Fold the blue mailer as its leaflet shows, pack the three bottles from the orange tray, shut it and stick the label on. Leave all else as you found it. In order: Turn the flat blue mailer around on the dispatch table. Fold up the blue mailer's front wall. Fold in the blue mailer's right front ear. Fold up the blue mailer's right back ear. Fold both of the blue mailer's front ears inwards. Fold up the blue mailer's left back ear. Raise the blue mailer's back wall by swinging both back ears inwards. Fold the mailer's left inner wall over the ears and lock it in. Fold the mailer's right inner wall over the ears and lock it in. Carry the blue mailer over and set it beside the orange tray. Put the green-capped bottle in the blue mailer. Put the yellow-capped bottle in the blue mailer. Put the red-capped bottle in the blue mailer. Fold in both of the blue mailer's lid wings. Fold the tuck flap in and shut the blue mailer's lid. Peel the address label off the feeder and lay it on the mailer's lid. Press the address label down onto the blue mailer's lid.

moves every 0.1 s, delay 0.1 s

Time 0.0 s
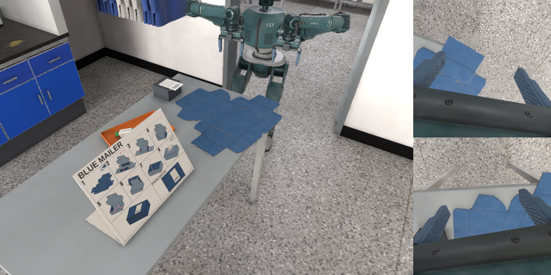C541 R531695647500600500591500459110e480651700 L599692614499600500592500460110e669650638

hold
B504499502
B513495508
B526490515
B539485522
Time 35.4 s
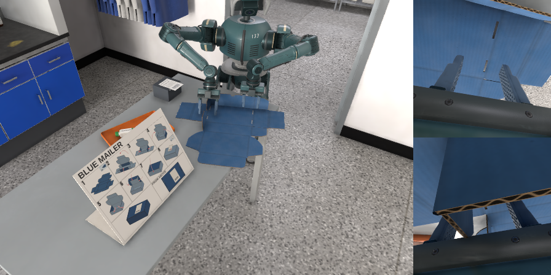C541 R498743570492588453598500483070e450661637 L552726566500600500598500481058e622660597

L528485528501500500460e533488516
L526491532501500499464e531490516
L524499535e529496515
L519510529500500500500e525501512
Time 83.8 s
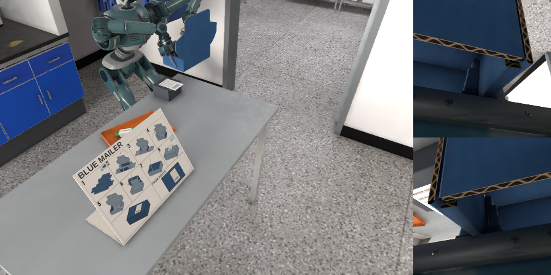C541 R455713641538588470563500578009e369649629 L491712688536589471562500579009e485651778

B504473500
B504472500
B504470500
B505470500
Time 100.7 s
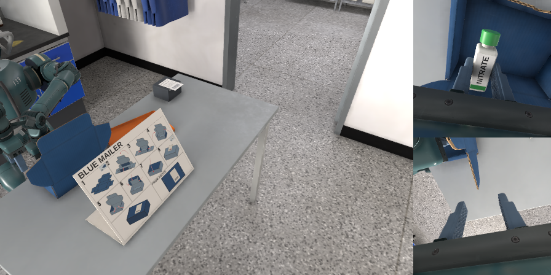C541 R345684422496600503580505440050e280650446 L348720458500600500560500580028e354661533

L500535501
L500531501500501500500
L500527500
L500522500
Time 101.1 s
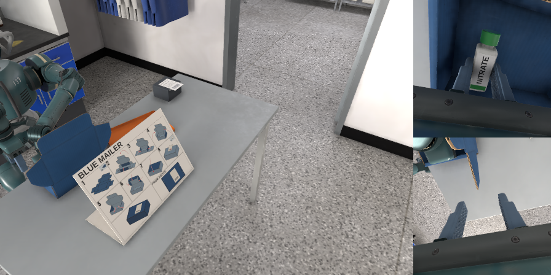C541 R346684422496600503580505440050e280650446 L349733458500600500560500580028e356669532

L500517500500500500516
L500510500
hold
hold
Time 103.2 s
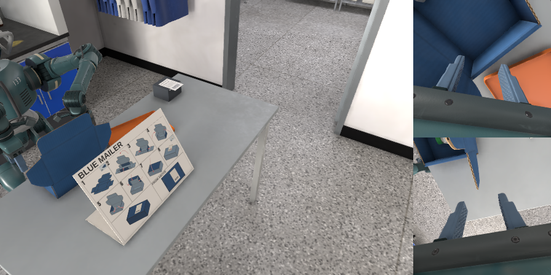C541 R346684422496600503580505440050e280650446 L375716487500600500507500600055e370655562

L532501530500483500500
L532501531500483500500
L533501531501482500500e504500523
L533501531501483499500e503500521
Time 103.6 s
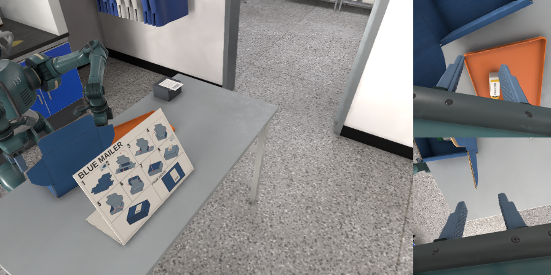C541 R346684422496600503580505440050e280650446 L392716502500600500477500597055e374657574

L532502531500484499500e503503521
L533506534500487500500e504507522
L532509533500490500500e504508519
L519507520500494500500
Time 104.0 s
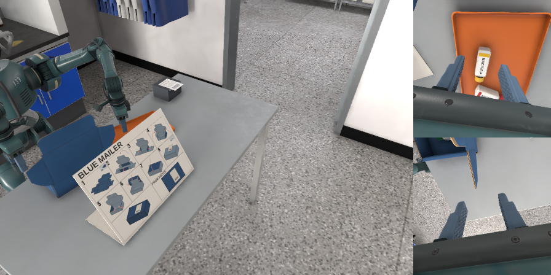C541 R346684422496600503580505440050e280650446 L405717514500600500457500590055e376658583

L506502507
L500500500
hold
hold
hold
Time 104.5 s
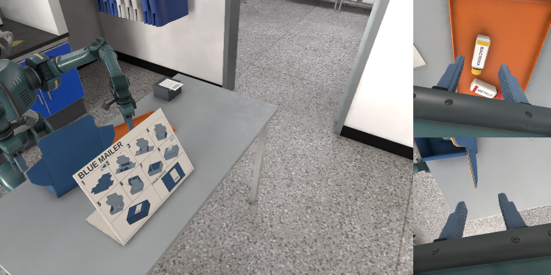C541 R346684422496600503580505440050e280650446 L410719519500600500453500588055e376659586

hold
L500499499
hold
L500500499
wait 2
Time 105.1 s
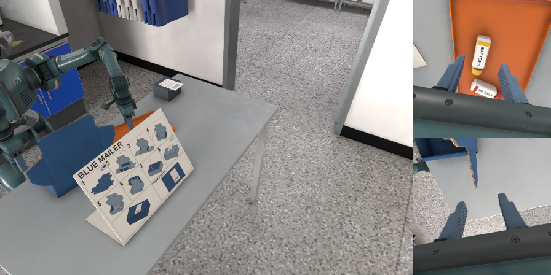C541 R346684422496600503580505440050e280650446 L410719519500600500453500588055e376659586

L503517503
L507533505501499500500
L507538504501498500500
L504532502
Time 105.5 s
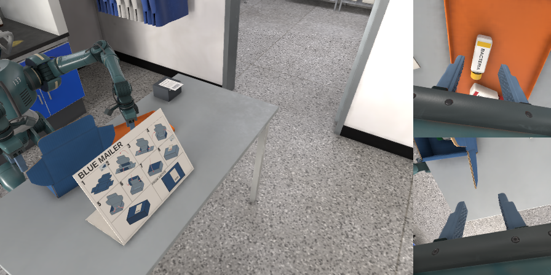C541 R346684422496600503580505440050e280650446 L412728520500600500452499588055e377663586

L501528502
L500525501
L500516500
hold
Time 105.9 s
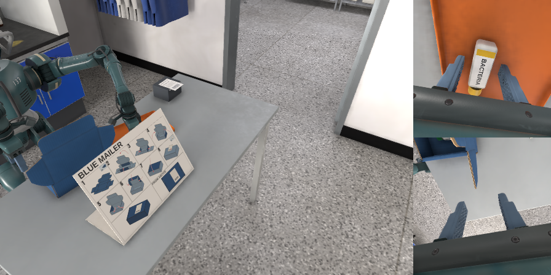C541 R346684422496600503580505440050e280650446 L412740520500600501451499587055e379668585

hold
L499499500499500500460
L500500500499500500460
L500500500500500500460
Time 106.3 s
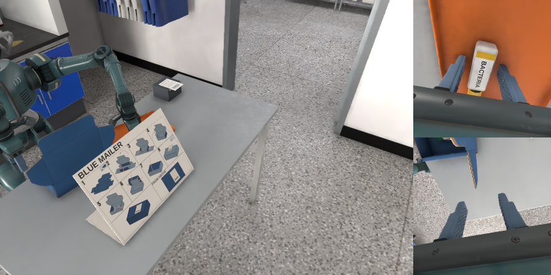C541 R346684422496600503580505440050e280650446 L412740520500600500451500587047e379669586

hold
hold
hold
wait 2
L500479499e497488500
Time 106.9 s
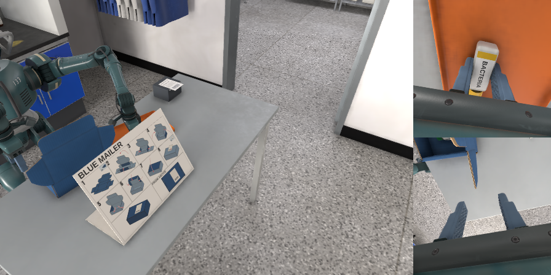C541 R346684422496600503580505440050e280650446 L412740520500600500451500587028e379669586

L498459498500501500500e494479501
L492456492500505500500
L485465486500509500500
L477472479500514500500
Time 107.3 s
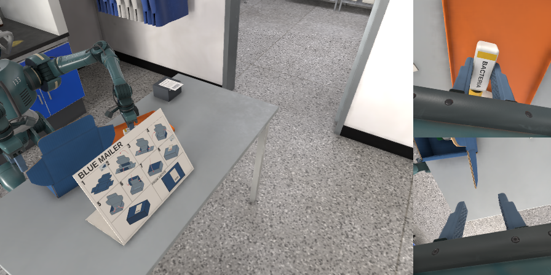C541 R345684422496600503580505440050e280650446 L410727519500600500454500589028e377662586

L472478475500516500500
L470483473500517500500
L470489473500518501500
L469494474500518501500
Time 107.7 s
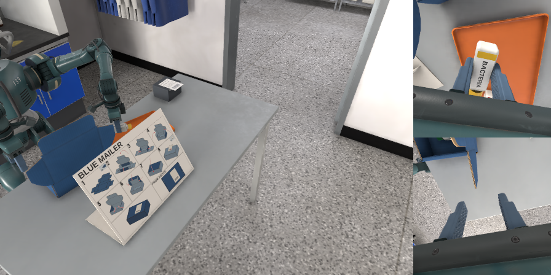C541 R346684422496600503580505440050e280650446 L399716509501600500475500597028e375658580

L470498474500517500500e495494481
L470500473500517500500e494495479
L470500474500517500500e495498479
L470500474500517500500e494499478
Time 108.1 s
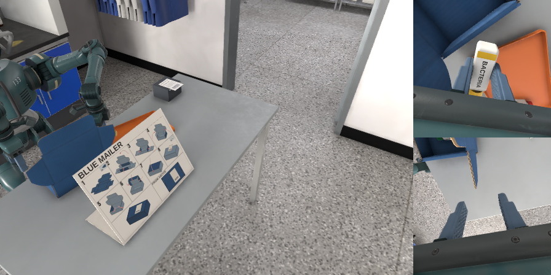C541 R346684422496600503580505440050e280650446 L387715499500600500499500600028e373656571

L470500474499517500500e493499477
L470501474499518501500e493501476
L469500473500518501500
L470500473500517500500
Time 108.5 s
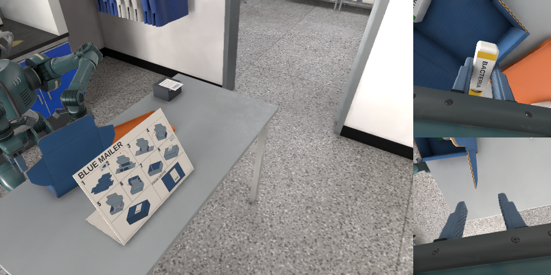C541 R346684422496600503580505440050e280650446 L372715486500600500529500596028e370655561

L471500474500517500500
L470500474500517500500
L472500476499516500500
L482500485499510500500
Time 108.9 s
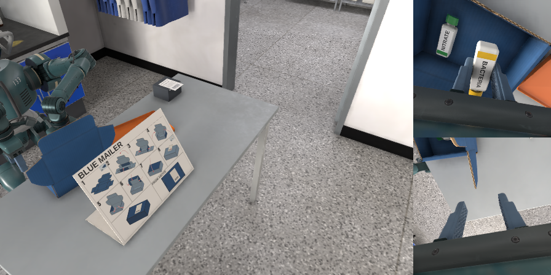C541 R346684422496600503580505440050e280650446 L358715475500600501553500585028e365657550

hold
hold
hold
hold
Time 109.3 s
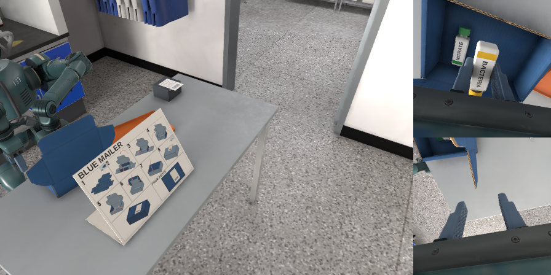C541 R346684422496600503580505440050e280650446 L354715471500600500560500580028e363657546

L500500500
L503500500500503500500
L509500501500507500500
L510509501500507500500
L505524501e503507499
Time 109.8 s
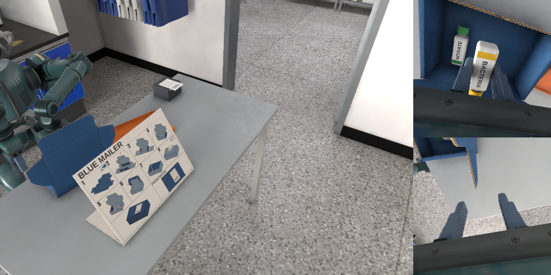C541 R346684422496600503580505440050e280650446 L355715471500600500564500577028e364658546

L500534501e504511498
L499536500
L500534500
L500529500
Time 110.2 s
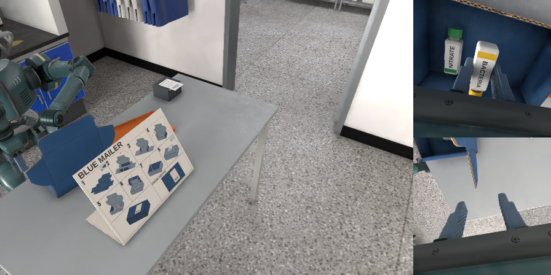C541 R346684422496600503580505440050e280650446 L357728472500600500566500575028e366663546

L500524501
L500520500
L500513500500500500516
L500506500
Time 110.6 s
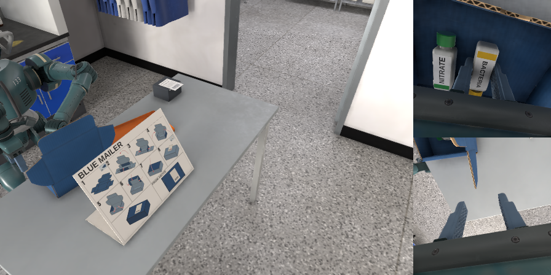C541 R346684422496600503580505440050e280650446 L357739472500600500566500575028e367669545

hold
hold
hold
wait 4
L500474500500499500500
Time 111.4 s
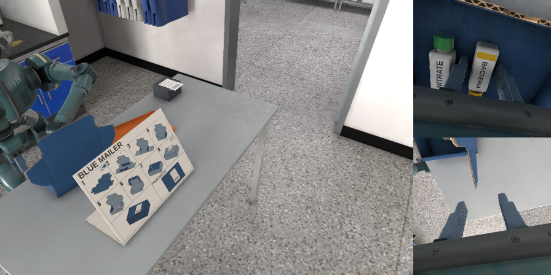C541 R346684422496600503580505440050e280650446 L357741472500600500566500575044e367669544

L501449500500497500500
L503444502500494500500e494472507
L506454506500490500500e495475509
L514469513500483500500
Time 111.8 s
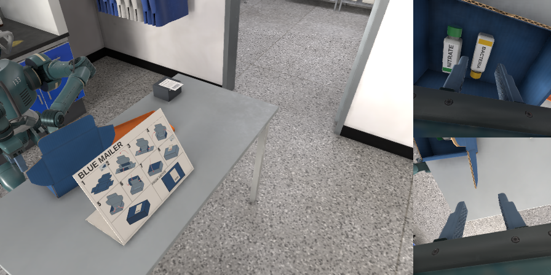C541 R345684422496600503580505440050e280650446 L357724472500600500563500578044e365661547

L521485521501477500513
L527495525501473500500
L529499527500471500500
L528501527500471500500
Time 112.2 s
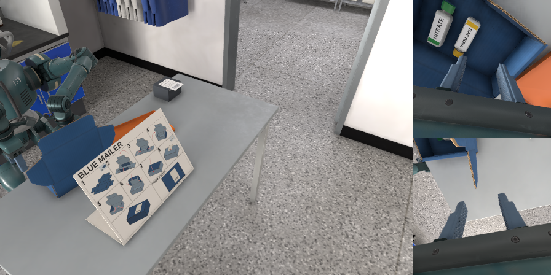C541 R346684422496600503580505440050e280650446 L366715480500600500534500594053e368656555

L528501527500471500500e507495525
L529500527500471500500
L529500527500471500500
L529501528500470500500
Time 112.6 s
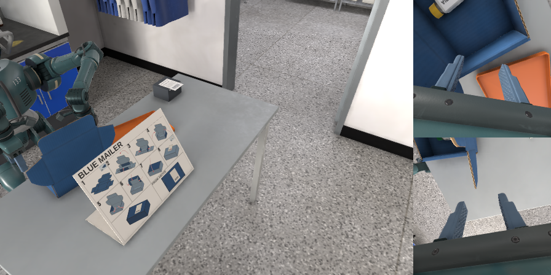C541 R346684422496600503580505440050e280650446 L379715492500600500490500600057e371654566

L529501528500470500500
L529500528501471500500
L529500528501470500500e501497518
L528500527500470499500
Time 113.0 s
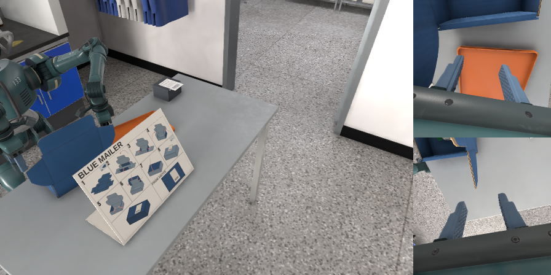C541 R346684422496600503580505440050e280650446 L392715504500600500448500585057e374655576

L528500527500471499500
L529501528500471500500
L529500527500471500500e504509515
L529500527501471500500e504511514
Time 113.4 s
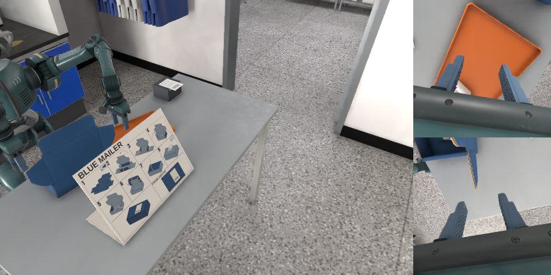C541 R346684422496600503580505440050e280650446 L404716515500600500415500553057e374655584

L529501528501470500500
L529501528500470499500e503508512
L531502529500471499500e503511511
L534507533501473500500e503511508
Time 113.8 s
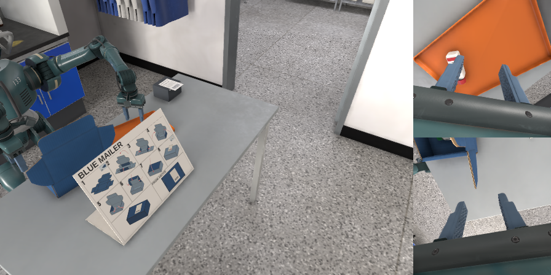C541 R346684422496600503580505440050e280650446 L417716527500600500401500511057e376659590

L535510534501477500500
L523507522500487499500
L508503508500496499500
hold
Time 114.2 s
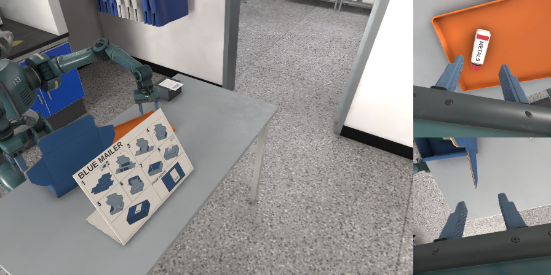C541 R346684422496600503580505440050e280650446 L431719540500600500402500478057e377663593

hold
L500517499
L500533499
L500537500
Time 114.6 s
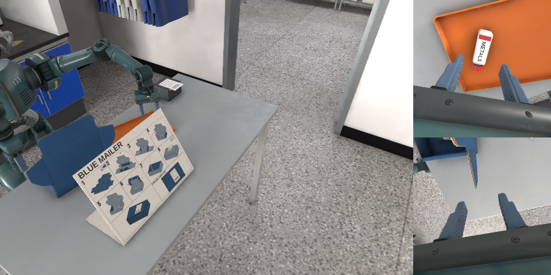C541 R345684422496600503580505440050e280650446 L431721540500600500402500478057e378664593

L500531501e504517503
L499528501
L499525500500501500500
L500514500
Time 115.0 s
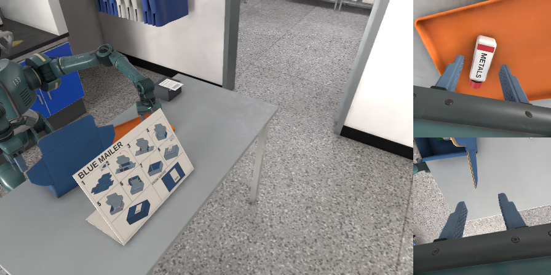C541 R346684422496600503580505440050e280650446 L431736540500600500402500478057e379671594

L500504500
L500500500
L500500500500500500460
L500500500500500500460
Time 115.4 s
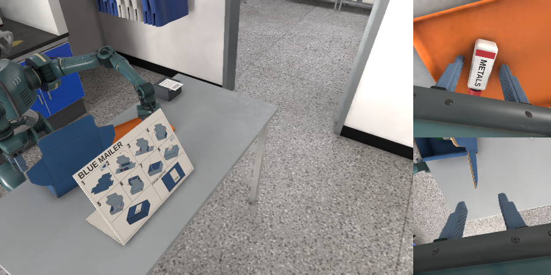C541 R346684422496600503580505440050e280650446 L431740540500600500402500479057e380673593

L500500500500500500460
L500500500500500500467
hold
hold
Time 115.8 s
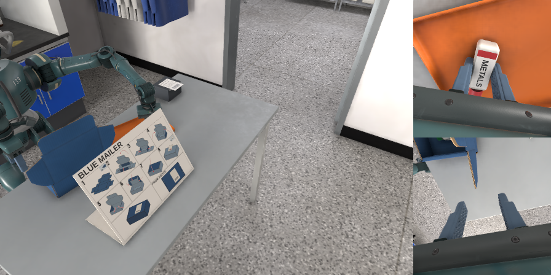C541 R346684422496600503580505440050e280650446 L431740540500600500402500479029e380673593

hold
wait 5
L500477500
L498456498500502500500
L492455491500510500500
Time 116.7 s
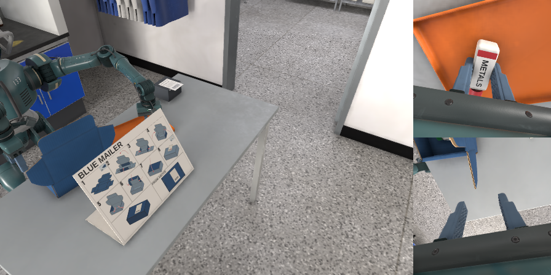C541 R346684422496600503580505440050e280650446 L431733540500600500402500479028e379672594

L485468485500518501500
L480479481500523501500
L476483478500526500500
L475485477500528500500
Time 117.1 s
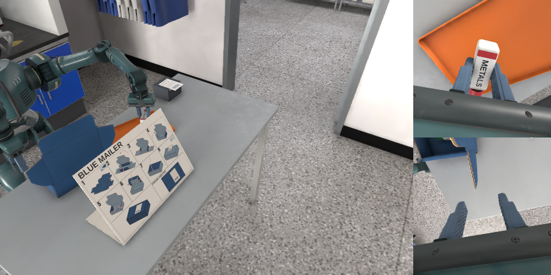C541 R346684422496600503580505440050e280650446 L424720533500600500400500507028e378666593

L475487477500528501500
L476491477500527501500e498492491
L476494477500528500500
L475497477500528500500
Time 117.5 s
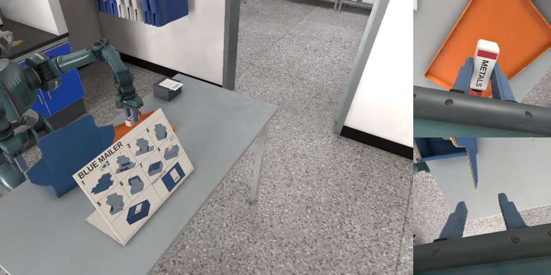C541 R346684422496600503580505440050e280650446 L413715523500600501412500548028e377662590

L475499477499528501500
L476500477499527501500
L476501477500527501500
L475501477500528500500
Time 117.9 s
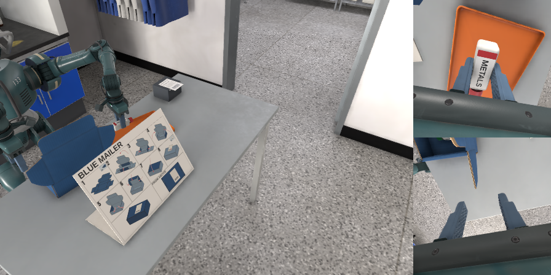C541 R346684422496600503580505440050e280650446 L402715514500600500440500580028e377661586

L475500477500528500500
L476499478500527500500e498498484
L476500478500527501500e497497483
L475500477499527501500
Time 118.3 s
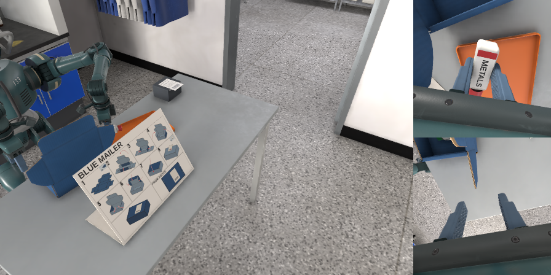C541 R346684422496600503580505440050e280650446 L390715504500600500479500598028e377661579

L475500477499528500500
L476501478500528500500
L476500478500527500500
L476500477500527500500
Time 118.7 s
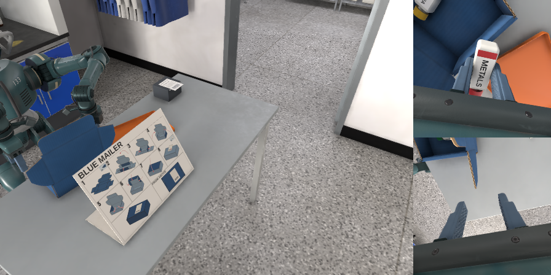C541 R346684422496600503580505440050e280650446 L379715494500600500521500598028e375661570

L475500477500527500500
L475500477500527500500
L478500480500525500500
L486500487500516500500e495500487
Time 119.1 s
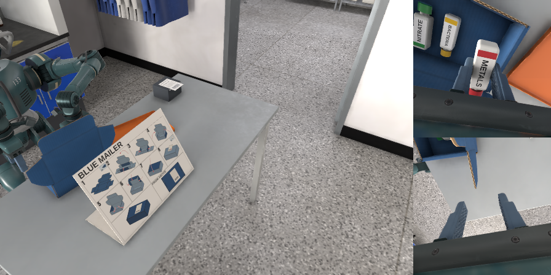C541 R346684422496600503580505440050e280650446 L368715484500600500559500581028e373662561

Le497497496
L500500500499501501500
hold
L500500500500500500500
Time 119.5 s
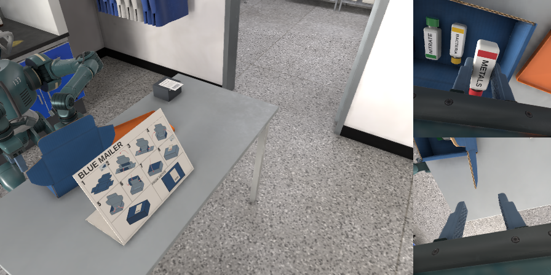C541 R346684422496600503580505440050e280650446 L366715482500600500566501575028e371662557

L500502500
L500516500
L500530501
L500536501
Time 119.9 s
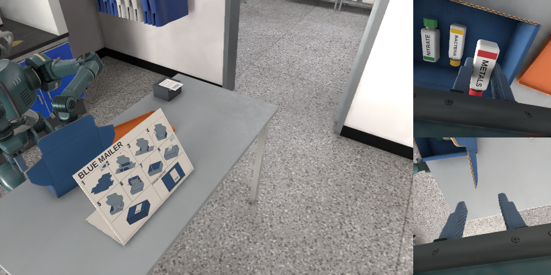C541 R346684422496600503580505440050e280650446 L366720482500600500566500575028e372663557

L500536500
L500532500
L500527500
L500522500
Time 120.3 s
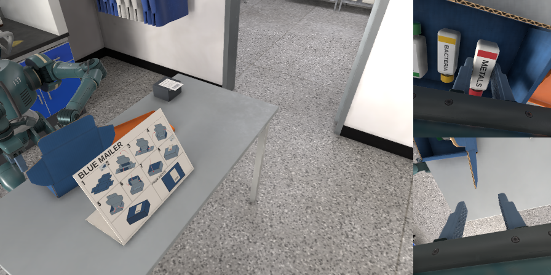C541 R346684422496600503580505440050e280650446 L366735482500600500566500575028e374670557

L500517500500500500516
L499509500
hold
L500500500
